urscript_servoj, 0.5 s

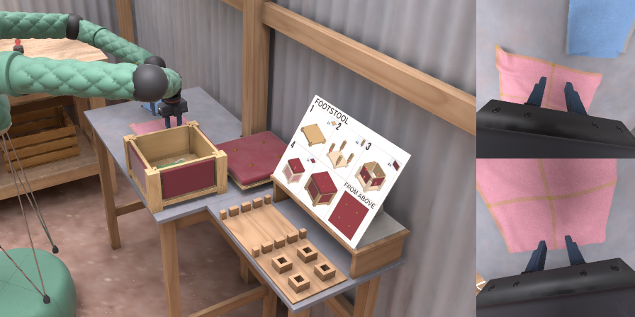R joints 91 38 -113 102 -95 67 152, 759 -155 52, 0 0 -100, 100 4 0, 37. L joints 74 29 -91 97 -106 83 -20, 764 17 52, 0 0 -100, 100 1 0, 37. Torso joints 724. Base. Camera 43 -1941 1103, 42 74 -53, 87 -49 1
servoj([1.5814, 0.6700, -1.9807, 1.7767, -1.6563, 1.1734, 2.6527]) # right
rq_move(170) # right
servoj([1.2894, 0.4999, -1.5858, 1.6913, -1.8467, 1.4434, -0.3541]) # left
rq_move(170) # left
set_torso([0.724])
set_base([0.000, 0.000, 0.0000])

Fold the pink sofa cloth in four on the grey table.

servoj([1.5406, 0.6643, -1.9897, 1.7594, -1.6952, 1.1454, 2.7114]) # right
servoj([1.2575, 0.4924, -1.6023, 1.6822, -1.8769, 1.4193, -0.3331]) # left
set_base([0.000, 0.000, -0.0003])
